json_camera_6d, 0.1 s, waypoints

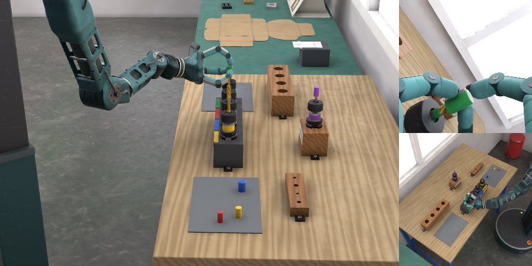R 103 -196 1978, 100 -2 -9, -9 -10 -99, 19, tips 0 -19 134, 14 8 135, -17 10 134. Base. Camera 849, -1 -91 -42
{"arm": {"position": [0.103, -0.196, 1.978], "rotation": [-0.012, -0.995, 0.099, -0.089, -0.098, -0.991], "gripper": 0.019, "thumb": [0.000, -0.019, 0.134], "index": [0.014, 0.008, 0.135], "middle": [-0.017, 0.010, 0.134]}, "base": [0.000, 0.000, 0.000]}

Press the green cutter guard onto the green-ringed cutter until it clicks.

{"arm": {"position": [0.082, -0.194, 1.982], "rotation": [-0.005, -0.995, 0.096, -0.086, -0.095, -0.992], "gripper": 0.019, "thumb": [0.000, -0.018, 0.134], "index": [0.013, 0.008, 0.134], "middle": [-0.017, 0.010, 0.135]}, "base": [0.000, 0.000, 0.000]}
